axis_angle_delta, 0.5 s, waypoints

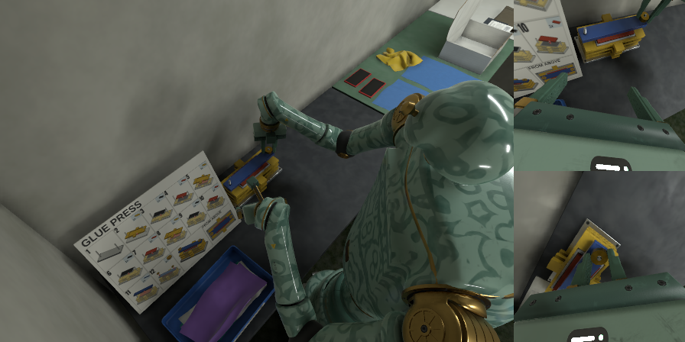R 438 -375 110, 0 0 -100, -94 -34 0, 29. L 414 -87 181, 28 -56 -78, -89 -46 1, 110. Base. Camera 315 383 992, 13 -59 -80, -98 -21 0

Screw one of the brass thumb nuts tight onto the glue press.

right position: 0.0 -0.1 -0.1; rotation: 0.01 -0.01 -1.00 58.7; gripper: 1.6
left position: 0.0 0.0 0.0; rotation: 0.58 -0.81 0.05 0.1
base: 0.0 0.0 0.0
